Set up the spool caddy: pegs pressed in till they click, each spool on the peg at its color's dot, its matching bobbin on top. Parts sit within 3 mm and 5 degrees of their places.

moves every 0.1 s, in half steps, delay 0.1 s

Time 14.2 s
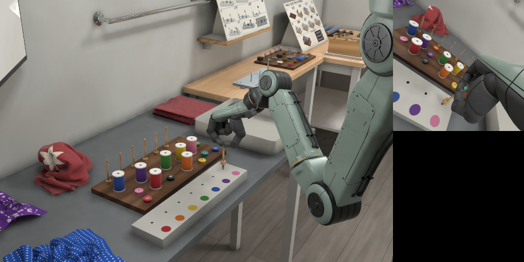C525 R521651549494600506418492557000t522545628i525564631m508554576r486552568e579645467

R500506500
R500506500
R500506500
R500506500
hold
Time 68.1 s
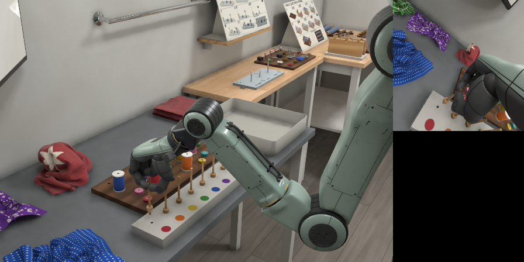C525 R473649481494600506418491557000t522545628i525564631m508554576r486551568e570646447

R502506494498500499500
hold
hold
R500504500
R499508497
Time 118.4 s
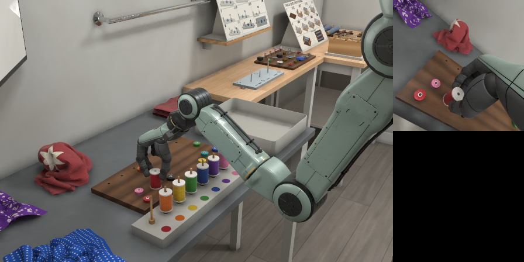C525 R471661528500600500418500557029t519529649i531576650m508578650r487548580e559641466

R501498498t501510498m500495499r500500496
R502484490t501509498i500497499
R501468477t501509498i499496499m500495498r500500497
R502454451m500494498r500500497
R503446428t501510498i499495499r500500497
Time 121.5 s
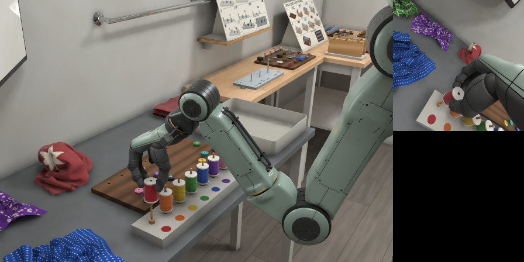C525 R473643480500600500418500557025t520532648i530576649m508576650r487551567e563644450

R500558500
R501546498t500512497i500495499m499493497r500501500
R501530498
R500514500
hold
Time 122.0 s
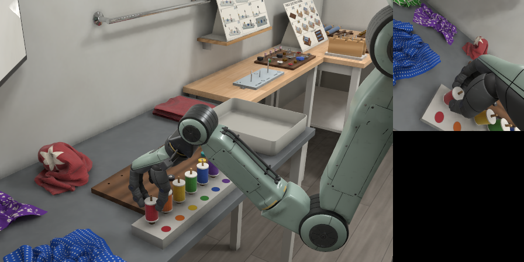C525 R473655479500600500418500557025t519532648i531576649m508576649r486552567e569646448

hold
Rt500509498i499497499m500495498
R500500500t500503500i500499500m500498500
R500498500t500499500i500501500m500501500
hold
R500498500i500501500
R500492500t500499500i500501500m500501500
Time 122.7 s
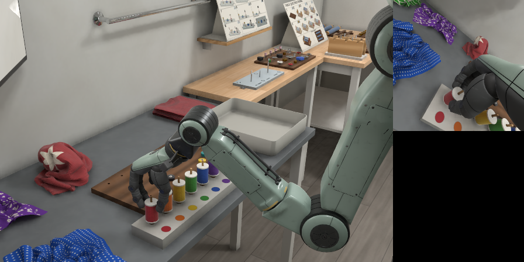C525 R473655480500600500418500557028t519530648i531578650m507577650r486552567e569646448

R499470504500494500500t500497500i500503500m500503500
R496448511500488500500m500503500
R490446537500484500500i500503500m500503500r500499502
R479460563500484500500t500501500i500503500m500503500r500498506
R475496580498486499500m500503500r500497508
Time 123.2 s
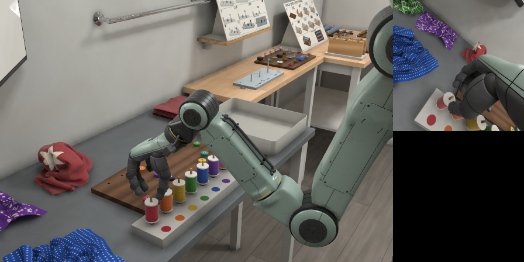C525 R471645485499600500413499549035t519527648i531581650m508581650r487551569e560643454

R473530584498486499500r500498508
R474548582500484500500r500499506
R475556580502484501500m501500500
R475558578501486503500r500500502
R478558573501486503500
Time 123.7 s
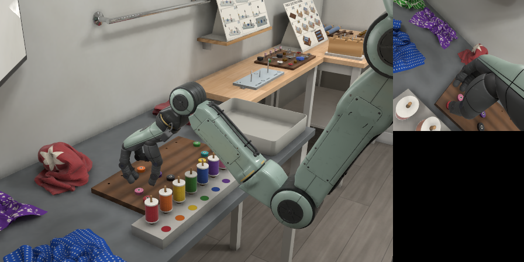C525 R464653506501600499407501537036t519529648i531583650m508584650r487548579e557641462

R482546555501486503500
R489532534501488503500
R495516517502492501500
hold
hold
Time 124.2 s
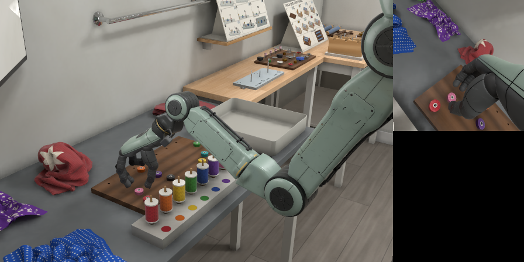C525 R460664519500600499403501526036t519529648i531583650m509583650r487548580e554638469

hold
R499518497t500503500i500497500m500497500
R499534497t500505500i500496500m500495500
R500530500i500496500
R500514500t500504500i499496500m500495500
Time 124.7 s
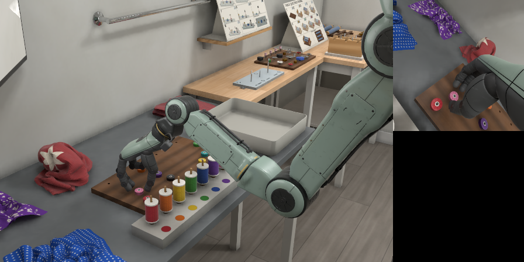C525 R460667519500600499403501526030t519531648i531581650m509581650r487548580e555639468

R500506500t500503500i500496500m500495500
Rt500504500i500496500m500495500
Rt500504500i500496500m500495500
Rt500505500i500496500m500495500
Rt500506500i500496500m500495500
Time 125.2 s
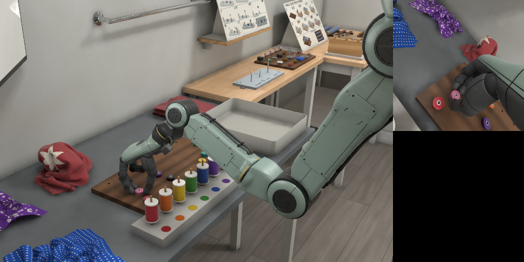C525 R460669519500600500403501526021t519534649i531574650m509573650r487548580e556639467

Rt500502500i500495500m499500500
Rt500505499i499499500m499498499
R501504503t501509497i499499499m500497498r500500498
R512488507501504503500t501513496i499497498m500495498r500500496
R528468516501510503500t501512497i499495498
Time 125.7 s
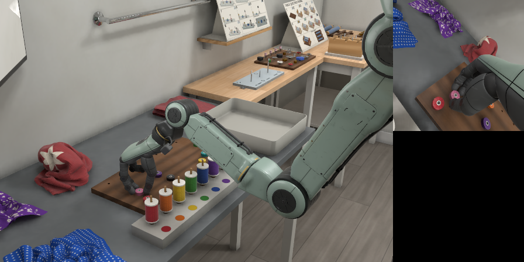C525 R460669519501600499403501526018t519535649i531572650m508571650r487548579e556639468

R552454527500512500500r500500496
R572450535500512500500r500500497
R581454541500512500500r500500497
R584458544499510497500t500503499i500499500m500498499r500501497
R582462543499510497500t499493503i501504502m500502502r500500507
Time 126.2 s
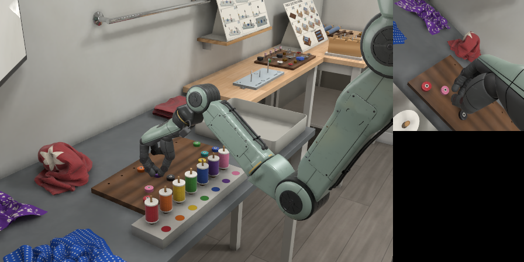C525 R478656528499600500407499537001t521546646i530568648m508566648r487548573e563641469

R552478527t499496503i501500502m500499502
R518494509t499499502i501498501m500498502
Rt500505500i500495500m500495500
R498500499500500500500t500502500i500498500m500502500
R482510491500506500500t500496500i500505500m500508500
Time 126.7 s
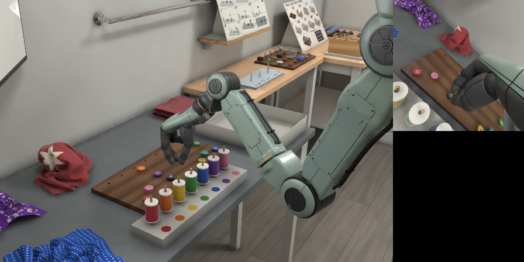C525 R487652532499600500408500540001t520545649i531566650m508563650r487548580e565641470

R459522479500512500500t500492500i500509500m500511500
R436534466500516500500t500490500i500511500m500511500
R421542460500518500500t500489500i500511500m500511500
R430540464501516498500t500491500i500509500m500509500
R450530474502516501500
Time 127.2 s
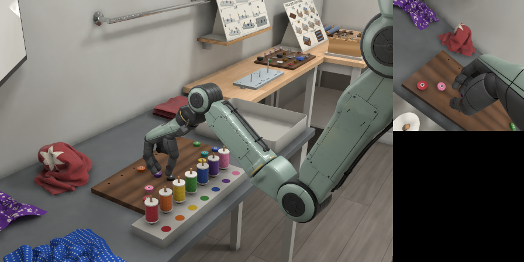C525 R472660525500600499414501552028t519533649i531580650m508580650r487548580e560641465

R474518485501512503500
R491508494
hold
hold
R500514500
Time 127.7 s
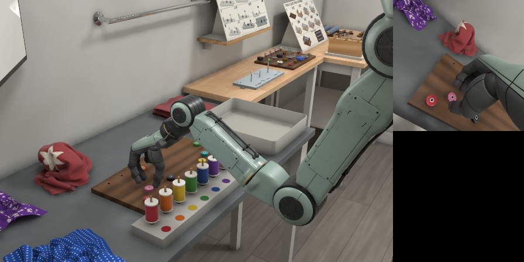C525 R467664522500600500418500557035t519529649i531583650m508583650r487548580e559641464

R500528500
R500528500
R500516500
R500506500
hold
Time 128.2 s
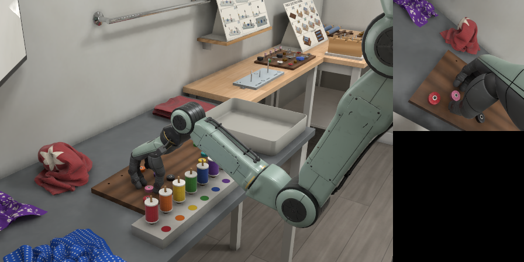C525 R467669522500600500418500557035t519529649i531583650m508584650r487548580e560642463

hold
Rt500504500i500496500m500496500
Rt500506500i500494500m500495500
Ri500494500m500495500
Rt500506500i500494500m500495500
Rt500506500i500494500m500495500
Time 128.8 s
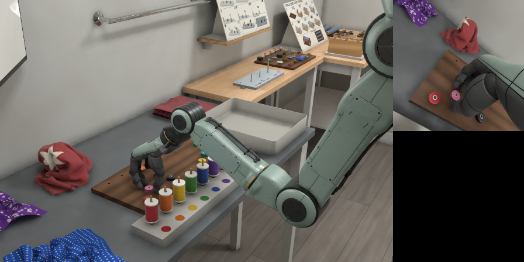C525 R467669522500600500418500557027t519532649i531577650m508578650r487548580e560642463

Rt500507500i500494500m500495500
Rt500508499i500494500m500495500
Rt500509499i500494500m500495500
Rt501506498i500498499m500499499
Rt501510497i499498498m500498498r500500498
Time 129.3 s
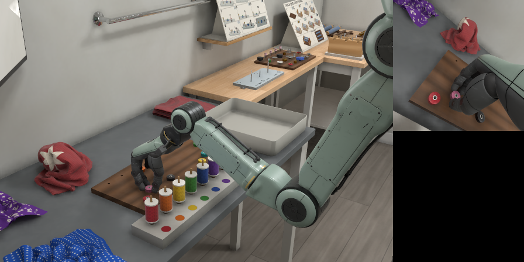C525 R467668522500600500418500557018t519534650i531570651m508572651r487548580e560642463

Rt501513497i499496498m500496498r500500496
Rt501514497m500495498
R505492504r500500496
R512468507i499495498r500500497
R532444517i498494498m500494498r500500497
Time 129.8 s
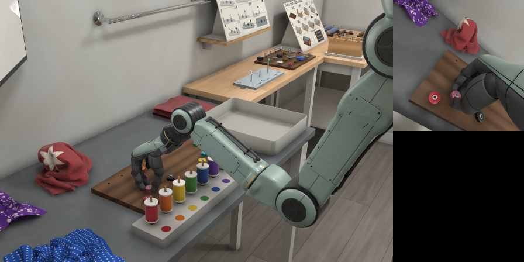C525 R467668522500600500418500557016t519537649i531570650m508573650r487548576e560642463

R559434530t501511497r500501497
R579438540
R587448545r500501497
R591456547
R593458548r500501497
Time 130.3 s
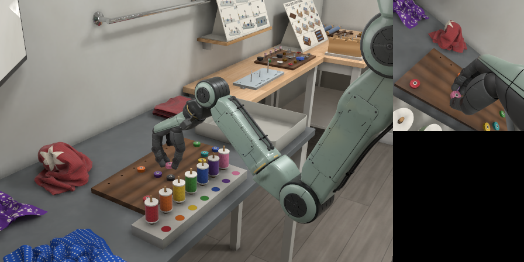C525 R486651532499600500418499557016t519537649i531570650m508573650r487550570e565642468

R595460548
R594462550
R594466550r500501499
R596474551
R583492541
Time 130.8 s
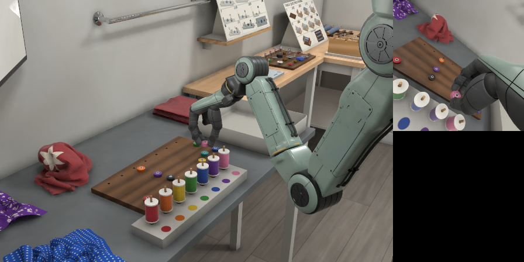C525 R512641545499600500418499557016t519537649i531570650m508573650r487551568e572641477

R554514528
R528522516
hold
hold
hold
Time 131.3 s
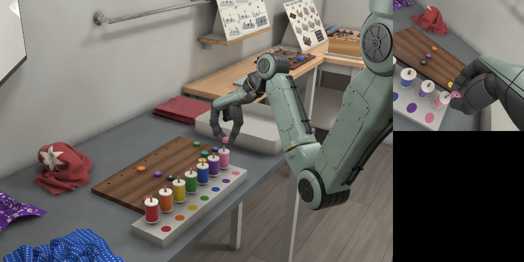C525 R522643551499600500418500557016t519537649i531570650m508573650r487551567e575641477

R494504489501500498500
R489506478
R491506484
R497506497
R500508500
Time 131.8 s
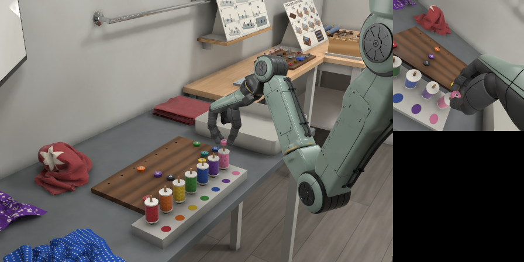C525 R521644548500600500418500557016t519537649i531570650m508573650r487551567e575642474

R500508500
R500510500
R500512500
hold
hold
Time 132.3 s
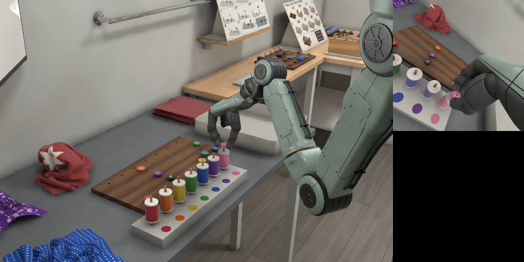C525 R521647548500600500418500557016t519537649i531570650m508573650r487551567e576642473

hold
hold
R500512500
R500522500
R500516500t502512497m499493497
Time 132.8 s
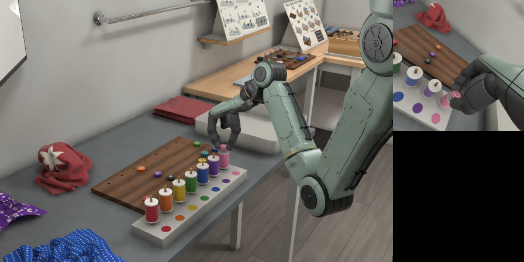C525 R521649548500600500418500557016t519537649i531570650m508573650r487551567e576643472

hold
hold
Rt501506499i500497499m500497499
R500500500t499500500i501500500m501500500
Rt500499500i500501500m501501500
R500498500m500501500
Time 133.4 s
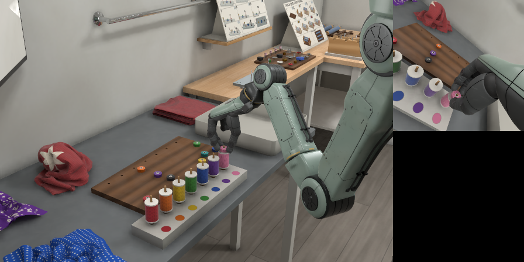C525 R521650548500600500418500557017t519536649i531571650m508573650r487551567e577643472

Rt500500499i499501500m500501500
R499494502t500499500i500502500m500501500
R498480516t500495500i500506500m500505500r500500501
R497472535t500492500i500511500m500508500r500498506
R494492564i500510500m500508500r500499506
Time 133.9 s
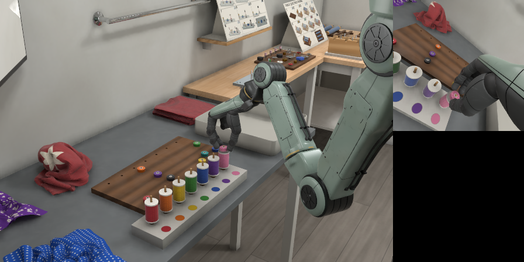C525 R521647551500600500418500557026t519531649i531576650m508577650r487551568e575641476

R492522585t501498500r500499507
R490542591i500502500r500499506
R491550589r500498505
R491554587r500499503
R492552581
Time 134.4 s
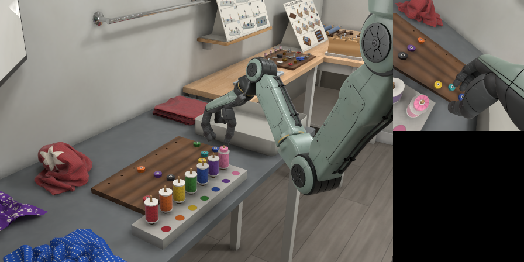C525 R518655573501600499418501557037t520528649i531584650m508584650r487548579e572635490

R493544562r500500501
R497532540504502501500
R499516519
hold
hold
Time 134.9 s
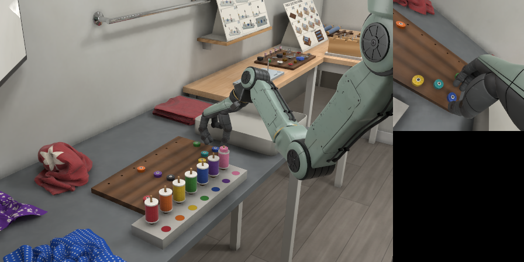C525 R517664585500600499418501557037t520528649i531584650m508584650r487548580e571632495

hold
R500518500t500504500i500498500m500498500
R500532500t500507500i500494500m500495500
R500528500m500495500
R500514500t500506500i500494500m500495500
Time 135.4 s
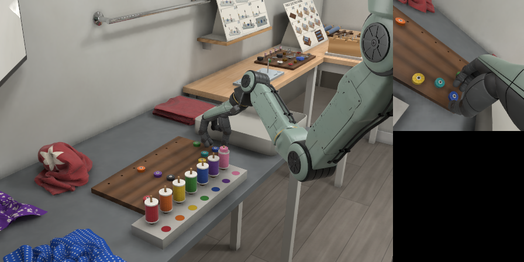C525 R517668586500600500418500558028t520533649i531580650m508581650r487548580e572632494

Rt500505500i500494500m500495500
R500506500t500507499i500494500m500495500
Rt500507499i500494500m500494500
Rt500503499i500494500m500494500
Rt500505498i499498499m500499499
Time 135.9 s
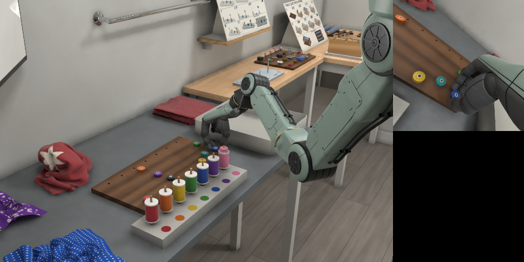C525 R517668586500600500418500558019t520536650i531573651m508574650r487548580e572632494

Rt500510497i499497498m500498498r500500498
Rt501514497i499497498m500497498r500500496
R501504498i499496498
R499490497i499495498m500496498r500500496
R498472495r500500497
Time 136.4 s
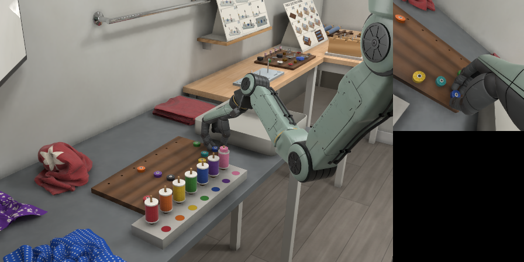C525 R517668585500600500418500558016t520538649i531573650m508574650r487548576e572633494

R498446484r500500497
R495428468r500501497
R491430447
R487440430r500501497
R484454416
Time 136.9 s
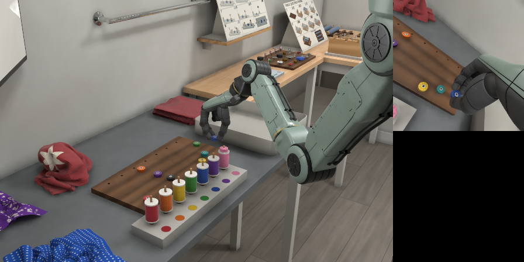C525 R516654578500600501418499558016t520538649i531573650m508574650r487549571e571633492

R482468409r500501497
R481476406
R482480405
R484482405t500511497r500502499
R484482405
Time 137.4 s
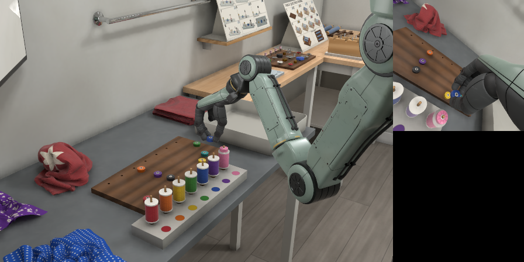C525 R511645554500600501418499558016t520538649i531573650m508574650r487550568e570639479

R484486405
R484492410
R488502433
R491510458
R495510479
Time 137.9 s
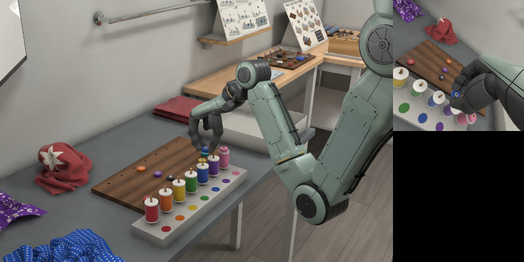C525 R507642530500600501418499558016t520538649i531572650m508574650r487552567e572644466

hold
R500500500
hold
R498500499
R496502490
R492504482
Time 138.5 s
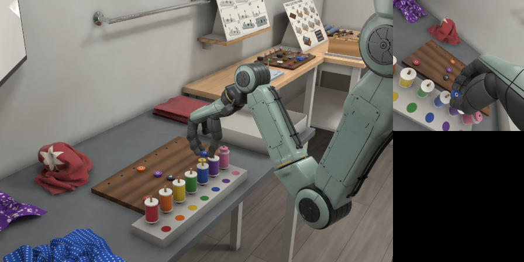C525 R506643527500600500418500558016t520538649i531572650m508574650r487552567e573644464

R493506486
R495506496
R500506500
R502508501
R500510500
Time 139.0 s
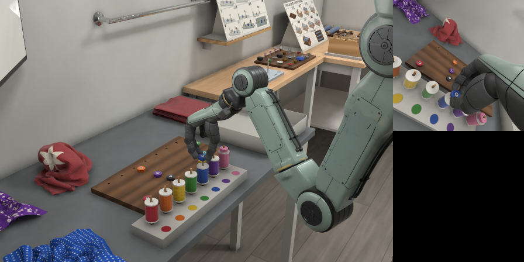C525 R505645525500600500418500558016t520538649i531572650m508574650r487552567e573645462

R500512500
hold
R500502500
hold
hold
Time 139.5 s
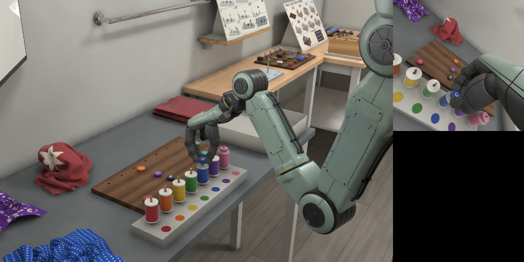C525 R505647525500600500418500558016t520538649i531572650m508574650r487552567e574645461

R500512500
R500522500
R500516500
hold
hold
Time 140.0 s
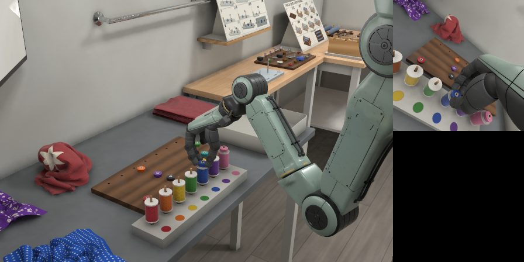C525 R505650525500600500418500558016t520538649i531572650m508574650r487552567e575646460

R500500500t501508498i499496499m500496499
Rt500503500i500499500m500499500
R500498500t500499500i500501500m500501500
hold
R500498500t500499500i500501500m500501500
R499494502i500501500m500501500
R500472511t500497500i500503500m500503500
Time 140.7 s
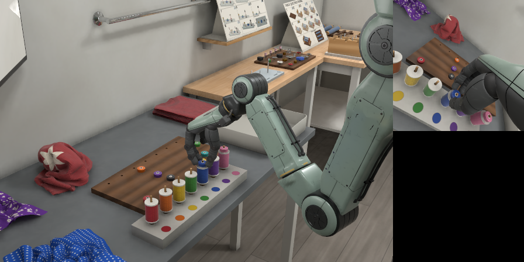C525 R505649525500600500418500558020t520536649i531574650m508575650r487552567e575645460

R499456525t500494499i500506500m500507500r500498503
R497464557t500493499i500508500m500508500r500497507
R494484586m500505500r500497508
R495506599t500498500r500498507
R495522599r500499505
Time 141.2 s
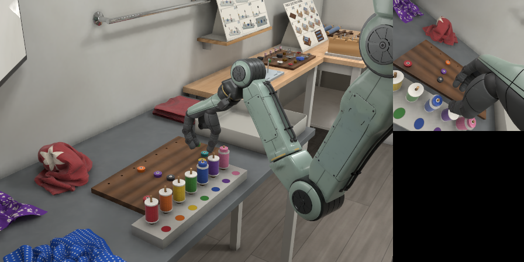C525 R504642540500600500418500558035t519529648i531583650m508584650r487549575e568640475

R494528597i500501500r500500504
R494532597
R497534595
R496534597
R494532597
